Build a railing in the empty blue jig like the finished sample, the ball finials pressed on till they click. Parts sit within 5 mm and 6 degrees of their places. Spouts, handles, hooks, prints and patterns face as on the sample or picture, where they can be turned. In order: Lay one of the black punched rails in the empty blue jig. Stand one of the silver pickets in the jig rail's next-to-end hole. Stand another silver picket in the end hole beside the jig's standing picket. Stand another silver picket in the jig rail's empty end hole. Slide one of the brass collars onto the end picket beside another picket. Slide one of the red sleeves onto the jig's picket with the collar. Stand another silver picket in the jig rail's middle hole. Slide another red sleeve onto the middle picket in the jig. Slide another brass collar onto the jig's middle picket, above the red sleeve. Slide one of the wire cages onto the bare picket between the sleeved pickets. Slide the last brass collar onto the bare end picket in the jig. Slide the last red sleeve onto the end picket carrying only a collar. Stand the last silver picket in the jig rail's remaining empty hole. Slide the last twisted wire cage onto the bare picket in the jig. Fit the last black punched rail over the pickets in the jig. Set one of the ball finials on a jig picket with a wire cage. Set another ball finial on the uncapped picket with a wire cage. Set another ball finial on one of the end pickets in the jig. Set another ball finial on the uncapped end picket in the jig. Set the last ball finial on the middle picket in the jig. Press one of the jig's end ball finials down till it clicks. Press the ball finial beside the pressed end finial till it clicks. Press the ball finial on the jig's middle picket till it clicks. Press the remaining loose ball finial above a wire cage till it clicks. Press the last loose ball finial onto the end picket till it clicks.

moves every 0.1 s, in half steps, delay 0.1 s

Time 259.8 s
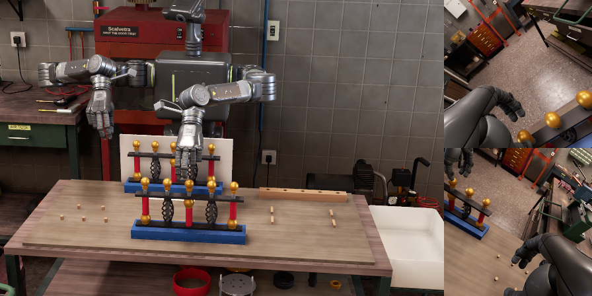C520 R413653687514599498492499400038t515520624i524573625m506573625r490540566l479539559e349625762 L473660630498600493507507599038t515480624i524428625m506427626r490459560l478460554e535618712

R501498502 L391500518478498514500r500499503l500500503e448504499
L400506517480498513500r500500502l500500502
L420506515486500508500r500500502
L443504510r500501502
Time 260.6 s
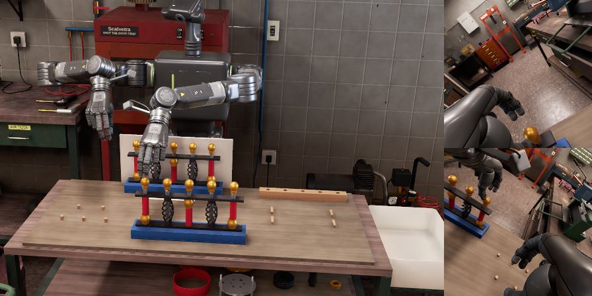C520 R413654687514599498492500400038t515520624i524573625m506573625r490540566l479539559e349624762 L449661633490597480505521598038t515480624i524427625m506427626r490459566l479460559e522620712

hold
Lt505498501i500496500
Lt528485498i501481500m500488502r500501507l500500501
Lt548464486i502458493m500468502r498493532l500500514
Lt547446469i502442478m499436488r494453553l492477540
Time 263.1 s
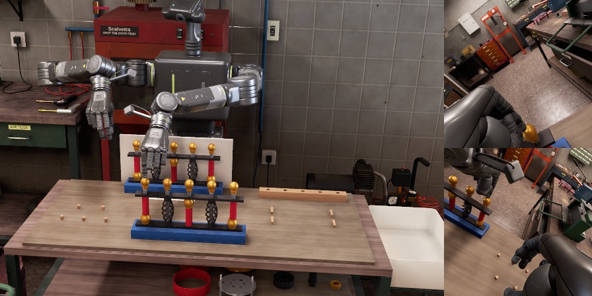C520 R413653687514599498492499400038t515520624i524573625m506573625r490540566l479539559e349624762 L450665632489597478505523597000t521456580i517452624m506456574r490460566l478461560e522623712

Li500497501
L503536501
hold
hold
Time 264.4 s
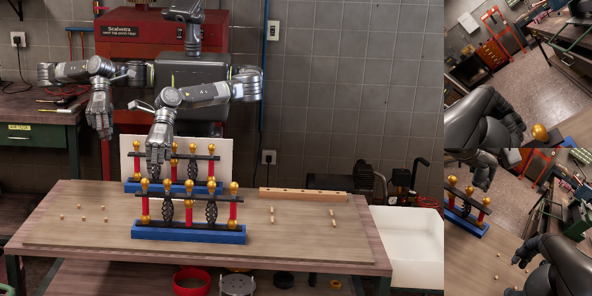C520 R413653687514599498492499400038t515520624i524573625m506573625r490540566l479539559e349624762 L459661632490597480505521598000t521456580i518453624m506456574r490460566l478461560e529619712

L566502499
L542502500
hold
hold
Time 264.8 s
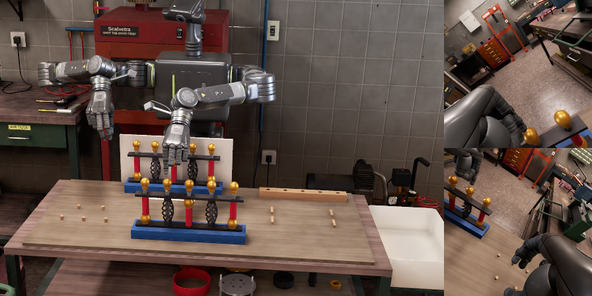C520 R413653687514599498492499400038t515520624i524573625m506573625r490540566l479539559e349624762 L466661631490597480505521598000t521456580i518454624m506456574r490460566l478461560e537619712

hold
hold
L506508501
L508518502
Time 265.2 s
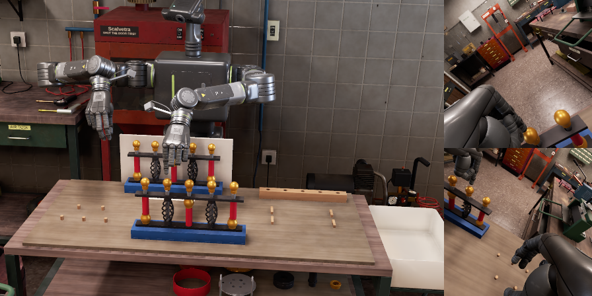C520 R413653687514599498492499400038t515520624i524573625m506573625r490540566l479539559e349624762 L465662632490597480505521598000t521456580i518454624m506456574r490460566l478461560e537619712

L507528503
L504528502
L502526503
L502534503i499498501
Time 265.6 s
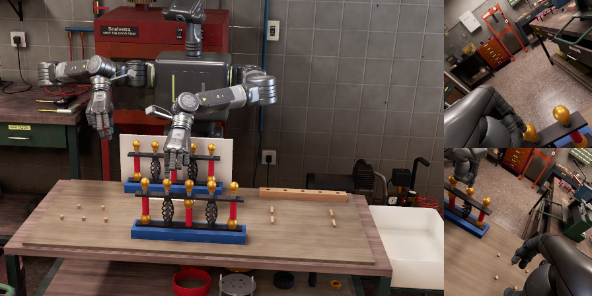C520 R413653687514599498492499400038t515520624i524573625m506573625r490540566l479539559e349624762 L466665632489597478505522597000t521456580i518455624m506456574r490460566l478461560e538621712

L504544502i499499500e496512498
L504550500i499498501e497514499
L506552501i499497501
L504550500i500498501
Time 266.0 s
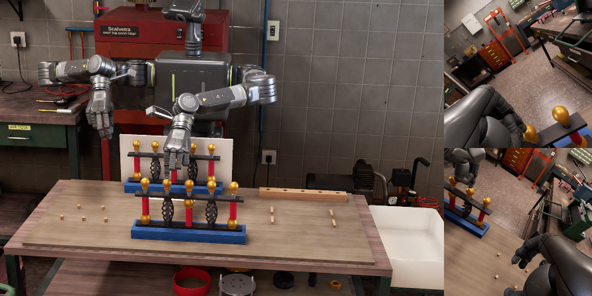C520 R413653688514599498492499400038t515520624i524573625m506573625r490540566l479539559e349624762 L466665632488597477505524597000t521456580i518454624m506456574r490460566l478461560e538621712

L504538500i499497501
L505522497i499497501
L503502498
L506484499
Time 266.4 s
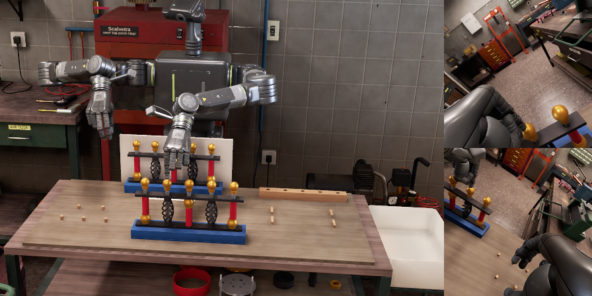C520 R413653687514599498492499400038t515520624i524573625m506573625r490540566l479539559e349624762 L466665632489597479505522597000t521456580i517452625m506456574r490460566l478461560e538621712

L514474500
L529468501i499500500
L552478501i500502499
R503496505500500500500 L570492499
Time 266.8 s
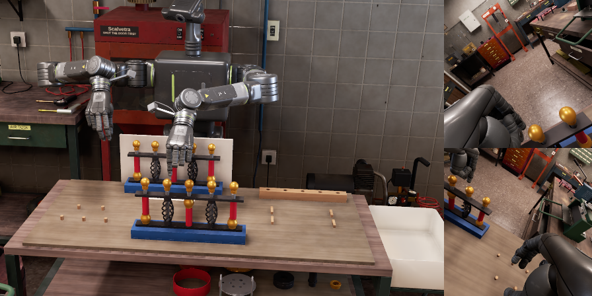C520 R413653687514599498492500400038t515520624i524573625m506573625r490540566l479539559e349624762 L470661631490597480505521598000t521456580i517451625m506456574r490460566l478461560e542619712

L572500498e556498510
L557504497i500501500
L534500498i500500501
L514498500
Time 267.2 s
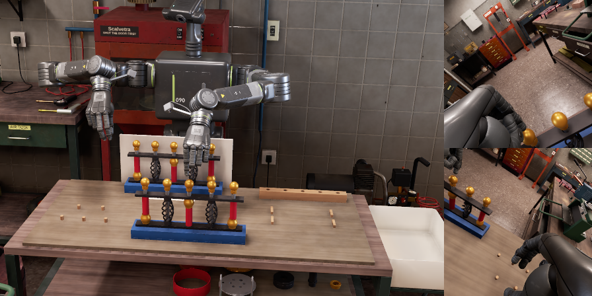C520 R413653687514599499492500400038t515520624i524573625m506573625r490540566l479539559e349624762 L481661630490597480505521598000t521456580i517452625m506456574r490460566l478461560e550619714

hold
hold
hold
L504510502
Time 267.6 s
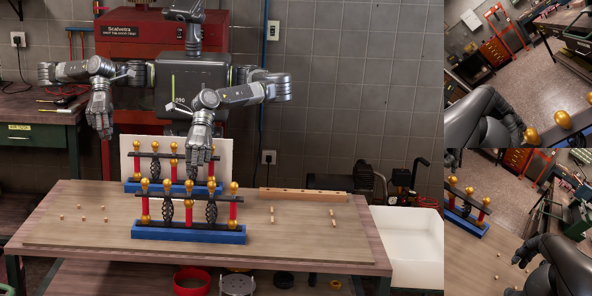C520 R413653687514599499492500400038t515520624i524573625m506573625r490540566l479539559e349624762 L481661630490597480505521598000t521456580i517453624m506456574r490460566l478461560e551619714

L507520503
L507530503
L504528502
L502528503
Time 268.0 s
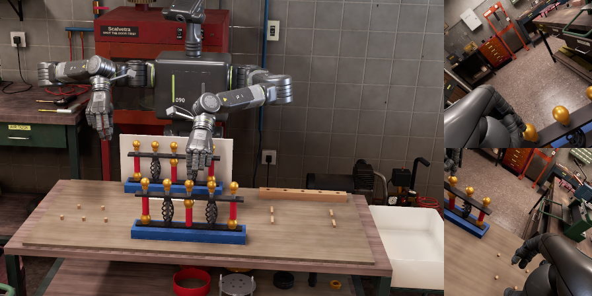C520 R413653687514599499492500400038t515520624i524573625m506573625r490540566l479539559e349624762 L482665630490597479505521598000t521456580i518453624m506456574r490460566l478461560e551621714

L502536503
L504546502i500498501
L503552501i499498501
L504552500
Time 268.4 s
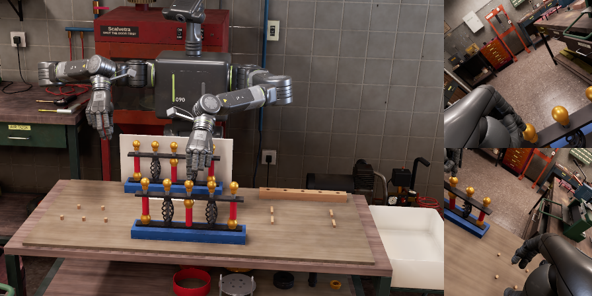C520 R413653687514599498492499400038t515520624i524573625m506573625r490540566l479539559e349624762 L482665631489597477505524597000t521456580i517451625m506456574r490460566l478461560e551622714

L506548501
L506536501
L504520500i500499500e496498498
L504502500e496490500
